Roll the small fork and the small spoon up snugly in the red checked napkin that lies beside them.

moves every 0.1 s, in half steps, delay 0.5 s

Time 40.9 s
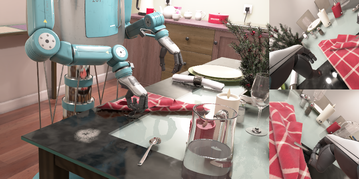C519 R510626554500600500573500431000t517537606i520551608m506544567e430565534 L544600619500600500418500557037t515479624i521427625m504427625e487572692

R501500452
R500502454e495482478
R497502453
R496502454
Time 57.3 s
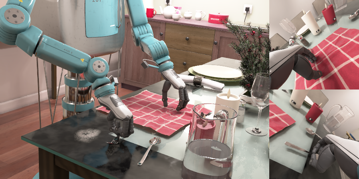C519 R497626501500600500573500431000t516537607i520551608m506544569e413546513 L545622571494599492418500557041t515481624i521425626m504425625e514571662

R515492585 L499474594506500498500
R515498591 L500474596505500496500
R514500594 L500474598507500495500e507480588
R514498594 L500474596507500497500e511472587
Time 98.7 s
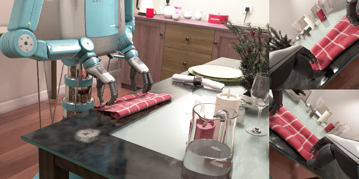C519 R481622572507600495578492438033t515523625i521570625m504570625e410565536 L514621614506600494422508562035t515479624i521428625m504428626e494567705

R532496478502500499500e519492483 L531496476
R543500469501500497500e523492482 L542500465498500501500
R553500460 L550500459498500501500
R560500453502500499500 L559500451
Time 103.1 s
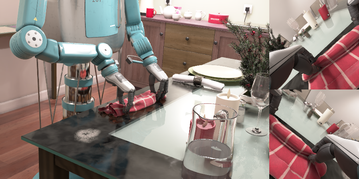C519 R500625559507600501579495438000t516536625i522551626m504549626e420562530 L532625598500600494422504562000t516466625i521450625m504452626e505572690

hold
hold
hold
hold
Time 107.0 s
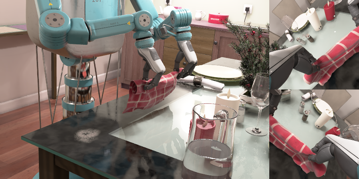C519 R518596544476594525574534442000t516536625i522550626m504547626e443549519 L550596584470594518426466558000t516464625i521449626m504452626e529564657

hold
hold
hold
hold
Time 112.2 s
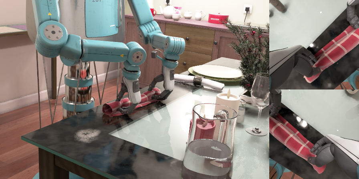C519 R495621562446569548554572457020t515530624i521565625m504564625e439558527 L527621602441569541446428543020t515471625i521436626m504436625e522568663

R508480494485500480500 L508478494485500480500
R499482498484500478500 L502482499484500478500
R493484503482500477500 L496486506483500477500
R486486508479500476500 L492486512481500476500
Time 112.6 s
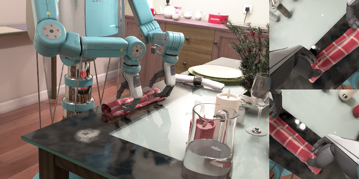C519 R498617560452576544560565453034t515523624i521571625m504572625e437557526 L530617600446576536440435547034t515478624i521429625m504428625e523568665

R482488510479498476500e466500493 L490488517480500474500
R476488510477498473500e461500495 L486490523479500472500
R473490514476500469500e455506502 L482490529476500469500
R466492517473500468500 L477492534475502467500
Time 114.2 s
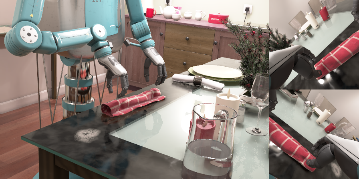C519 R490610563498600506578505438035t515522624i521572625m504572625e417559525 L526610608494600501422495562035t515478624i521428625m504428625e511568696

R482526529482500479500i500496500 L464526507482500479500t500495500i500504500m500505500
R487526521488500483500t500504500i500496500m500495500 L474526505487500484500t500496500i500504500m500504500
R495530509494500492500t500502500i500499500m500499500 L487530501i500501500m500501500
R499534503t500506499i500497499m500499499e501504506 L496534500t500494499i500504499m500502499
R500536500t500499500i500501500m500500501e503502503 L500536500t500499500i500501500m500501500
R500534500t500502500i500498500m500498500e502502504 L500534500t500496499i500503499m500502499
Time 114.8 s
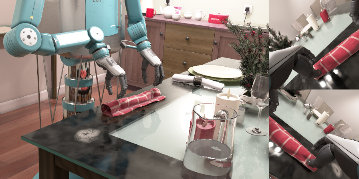C519 R489613566507600498578493438030t515525624i521569625m504569625e414562530 L523613608503600493422507562029t515475624i521431625m504431625e504568701

R498526501t500498501i500500501m500499501 L500528500t500502501i500500501m500500501
R500518500t500501500m500499499 L499518498t500499500m500501500
R500510500t500506499i500497499m500498499 L500510500t500495499i500502500m500502500
Rt500504500i500495500m500495500 Lt500496500i500504500m500505500
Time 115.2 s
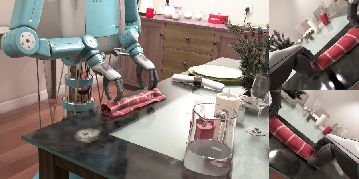C519 R488619568513599494578486439022t515529624i521566625m504566625e413563532 L520619608508599489422514561021t515470624i521434625m504434625e501568702

Rt500504500 Lt500497500i500505500m500505500
Rt500502501 Lt500498501i500504500m500505500
Rt500503500i500495500m500495500 Lt500497500i500505500m500505500
Rt500504500i500495500m500495500 Lt500496500i500505500m500505500
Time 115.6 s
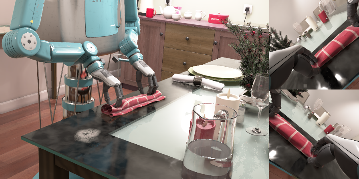C519 R488624567513599494578486439022t515529624i521566626m504565625e413564533 L520624608508599489422513561020t515470624i521435626m504435625e500568702

Rt500505500i500494500m500495500 Lt500496500i500505500m500505500
Ri500494500m500495500 Lt500496500i500505500m500505500
Rt500504500i500494500m500495500 Lt500496500i500506500m500505500
Rt500505500i500494500m500495500 Lt500496500i500506500m500505500
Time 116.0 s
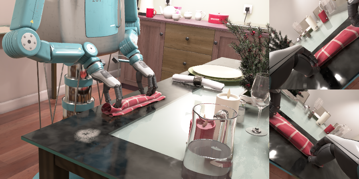C519 R488625568513599494578487439013t515533624i521561626m504560625e413564533 L520625608508599489422513561011t515466624i521440625m504441625e500568702

Ri500493499m500495500 Lt500496500i500506499m500506500
Rt499506500i500493498m500494500 Lt500494499i500506498
Rt499507499 Lt500494499i500504498m500502499
Rt500507498m500498499 Lt500492498i499506498m501502498
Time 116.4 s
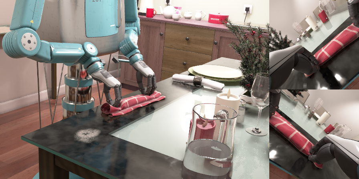C519 R488625568513599494578487439003t516538624i521556626m504555625e413564533 L520625608508599489422513561002t515462624i521445626m504446625e500568702

Rt501513496i499492497m500497498 Lt501487496i499508497m501504498
Rt501514496i498491497
Rt501514496m500496498
hold
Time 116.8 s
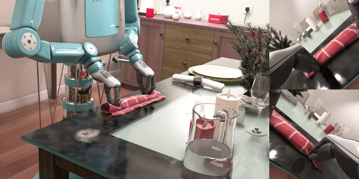C519 R488625568513599494578487439000t515538626i522551626m504549626e413564533 L520625608508599489422513561000t515462626i522449626m504451626e500568702

hold
hold
hold
hold
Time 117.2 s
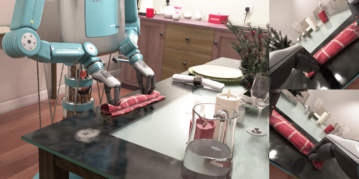C519 R488625568513599494578487439000t515538626i522550625m504548626e413564533 L520625608508599489422513561000t515462626i522450626m504451626e500568702

hold
R502500499 L502498499
R507492495505500507500 L507492495505500507500e520502491
R512484488511500515500 L513482490511500515500
R521476482518500523500 L522476484518500523500
R526474478523500527500 L526472478523500527500
R529476477524500531500 L527476476524500531500
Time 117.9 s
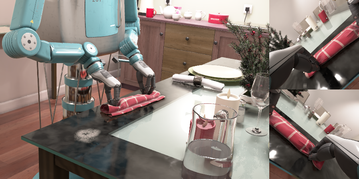C519 R488625568513599494578487439000t514539626i521551626m503548626e413564533 L520624608508599489422513561000t515462625i522450626m504451626e501568702

R529482477524500531500 L529482477525502533500
R530488479525500533500e551478476 L529488477525502533500
R528494479525500533500 L527494477525500533500
R524502481527500532500 L524502481527500532500
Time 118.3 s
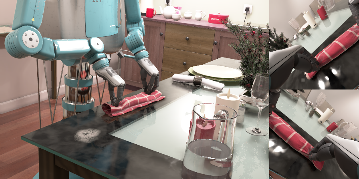C519 R491620565498600506578505438000t514539626i521551626m503548626e418561529 L524620606494600500421495562000t515461625i522450626m504451626e508569695

R517512484527500532500 L520512485527500532500
R516518487524500531500 L516518487524500531500
R515520489523500527500 L514522487521500528500
R515520489519500524500 L515520489518500523500
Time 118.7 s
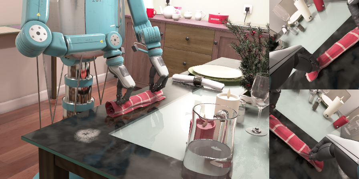C519 R497617561475594523574534441000t514539626i521551626m503548626e428557524 L529617602471594518426466559000t515461625i522450626m504451626e517570680

R513518490515500520500 L515518489514500518500
R515516489513500514500 L514516487513500514500e522484460
R513514490509500511500 L513514490509500511500e523484466
R508508492505500507500 L510508493505500507500e514490481
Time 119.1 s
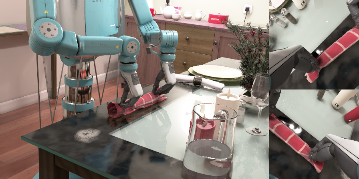C519 R500620558456581539563559450000t514540626i521551626m503548626e437556525 L532620599451580534437440550000t515461625i522450626m504451626e523568666

hold
hold
hold
hold
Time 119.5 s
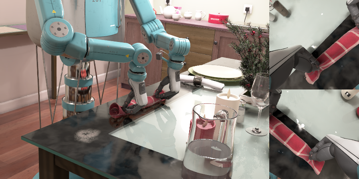C519 R502623557447571546556570456000t514540626i521551626m503548626e443556527 L534623597443571541445430544000t515461625i522450626m504451626e526566659

R500500500m501497498 L498500501
R498496501t501507497i500496498m501501499 L498498501t501493498i499503499m500499499e509496505
R498492501t501497499i500506500m501510500 L499494503t501503499i499493500m500491499e514492507
R498490501t501490499i500514501m500512499 L499492503502500499500t500509499i499488500m500488499e514492507
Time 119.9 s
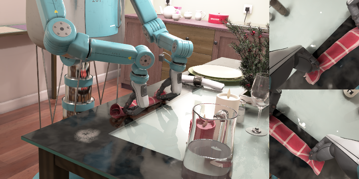C519 R502623556446569547555572457000t514540626i521551626m503548626e445556527 L535623597441569542446428544000t515461625i522450626m504451626e528565656

R500490500t501489499i500513499m500515499 L498488501t501511499i499484500m500486499
R500488500t500499500i500501500m500501500 L500486500499500498500t500501500i500497500m500499500
R504482498498500496500t500499500i500500499m500502501 L506482498497500497500t500501500i500498500m500498500
R507480495495500493500t500495500i500504500m500505501 L507480495495500493500t500505500i500496499m500494500
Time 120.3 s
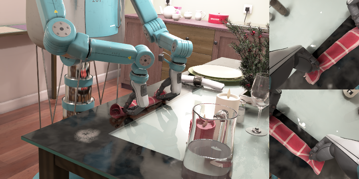C519 R502623556446570547555572457000t515540625i521552626m504551625e445556527 L534623597441569542446428543000t515461625i522449626m504449626e529564657

R511476491491500489500t500488500i500512500m500512500 L511476491491500489500t500511500i500489499m500488500
R513476490487500486500i500510500 L512476488487500486500t500510500i500490500
R511476491486500482500 L511476491486500482500
R508478494485500480500 L508478494485500480500
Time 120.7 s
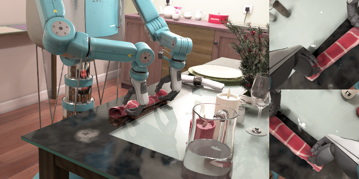C519 R502620556446570547555571457012t515534625i521560626m504560625e444555526 L534620597442570541445429544012t515467624i521439626m504440625e530563658

R500482496484500478500i500501500 L503482501484500478500
R493486499482500479500 L499486509482500479500
R484488498482500477500e463496485 L501488517482500477500
R480488498480500474500 L501488523480500474500
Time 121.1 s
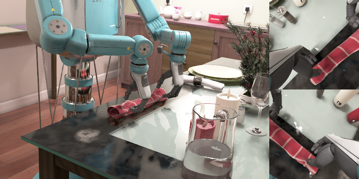C519 R505616554453578542561563452033t515523625i521571626m504571625e443554524 L537616595449578536439437548032t515477624i521429625m504429625e531563660

R472488497477500471500 L500490530477500471500
R466490497476500469500 L497492538476500469500
R462492497475500467500 L497492543475500467500
R460496498476500469500 L497494543476500469500
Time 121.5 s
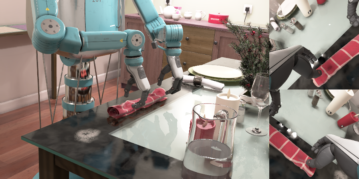C519 R504612553468590530571544444035t515522625i521572625m504572625e436553521 L538612596464590524429456556034t515478624i521428625m504428625e530565670

R473498498483500481500 L497498528483500481500
L498500510
R500500500
R500500500500500500500
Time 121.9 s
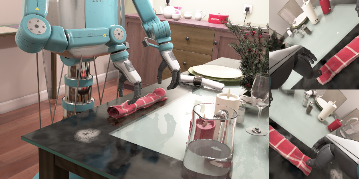C519 R500610552486598515577520439036t515522625i521572626m504572625e427553520 L539611602482598510423480561035t515478624i521428625m504428625e527565683

R500500500
hold
R499500498t500498500i500502500m500502500 L501498502t500503500i500498500m500497500
R495490493t500492500i500508500m500508500 L505490507501500497500t500508500i500492500m500492500
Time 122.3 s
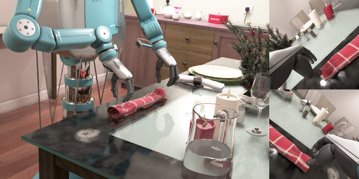C519 R495610551498600506578505438036t515522625i521572626m504572625e418554520 L539610606494600500422495562035t515478624i521428625m504428625e523564695

R490478487497500499500t500487500i500513500m500513500 L511480515t500513500i500487500m500487500
R481462476t500485500i500515500m500515500 L520462526500500496500t500515500i500485500m500485500
R472450466495500498500e473462468 L526448535499500494500e528468536
R468442461495500498500 L530442539499500494500
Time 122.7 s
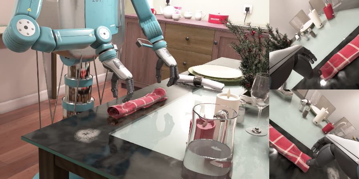C519 R495610551498600506578505438036t515521625i521572626m504572625e418554520 L539610606494600500422495562035t515478624i521428625m504428625e523564695

R469444463496500500500 L529444538500500496500
R476456469496500500500 L523456529500500496500
R484472478 L516470522
R492486491 L509486511
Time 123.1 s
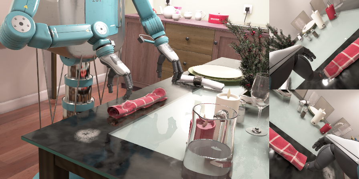C519 R492603546499600504578503438066t515507625i521587626m504587626e413549516 L543603611497600500422497562065t515493625i521412626m504412625e526560700

R497496497498500501500
hold
hold
hold
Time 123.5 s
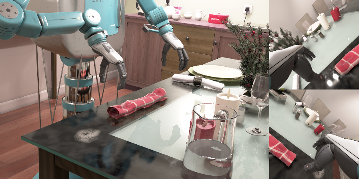C519 R486593540500600501579501438070t515505625i521589626m504589625e408541511 L548593617500600500421500562069t515495624i521411626m504411625e531553706

hold
hold
hold
hold
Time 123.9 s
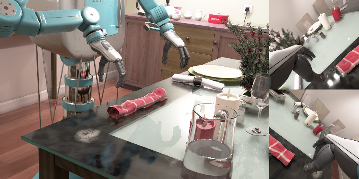C519 R486593539500600500579500438070t515505625i521589626m504589625e407541511 L548593618500600500421500562069t515495624i521411626m504411625e531553706

hold
hold
hold
hold
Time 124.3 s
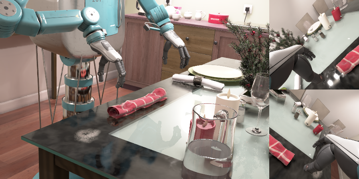C519 R486593539500600500579500438070t515505625i521589626m504589625e407541511 L548593618500600500421500562069t515495624i521411626m504411625e531553706

hold
hold
hold
hold
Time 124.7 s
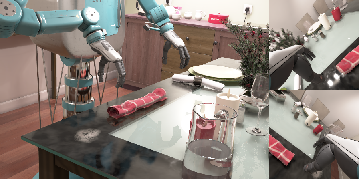C519 R486593539500600500579500438070t515505625i521589626m504589625e407541511 L548593618500600500421500562069t515495624i521411626m504411625e531553706

done
